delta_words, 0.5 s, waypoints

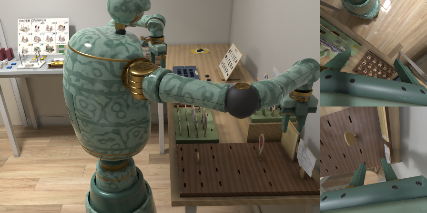R 440 568 892, -1 100 0, 100 1 0, 40. L -24 528 1419, 0 100 0, -42 0 91, 110. Base. Camera 748, -1 47 88, 100 2 0

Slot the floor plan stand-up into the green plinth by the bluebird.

R right 50 down 57 near 43 tipaway 0 L right 0 B500500500
